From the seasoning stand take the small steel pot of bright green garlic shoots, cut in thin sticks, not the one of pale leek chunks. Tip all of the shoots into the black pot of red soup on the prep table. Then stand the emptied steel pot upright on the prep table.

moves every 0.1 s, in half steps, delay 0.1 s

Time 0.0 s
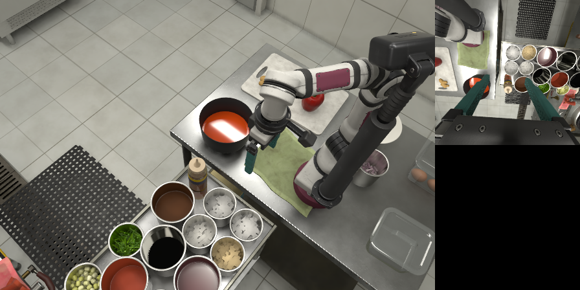C560 R529683348500600500435500424080

hold
R493504499498504501500
R484514498496508500500
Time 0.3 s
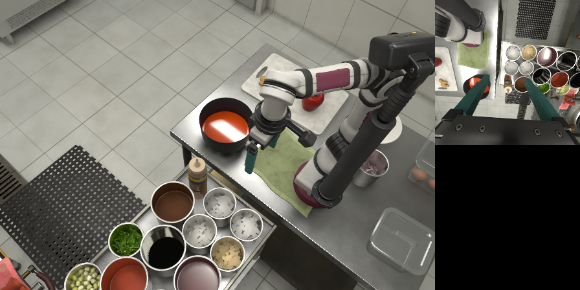C560 R528683348500600499434499425080

R472526494492516497500
R456538492488526496500
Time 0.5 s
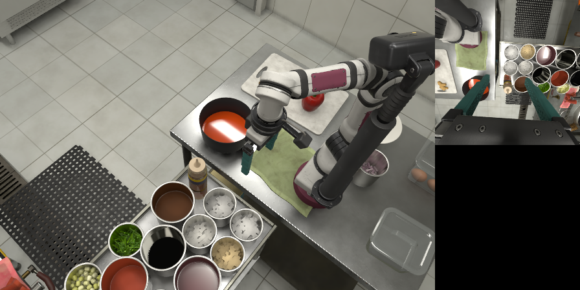C560 R525686348501600496430498428080

R444546490486530497500
R438550491486532497500
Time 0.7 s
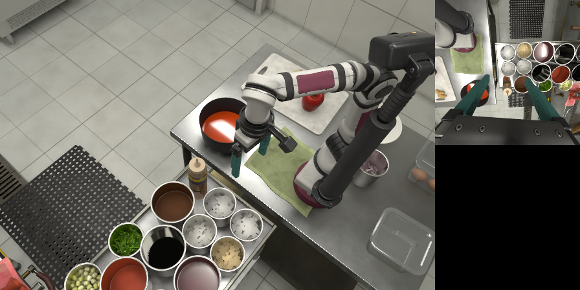C560 R519691347502600491422496437080

R435550490484534498500
R435550490485534500500
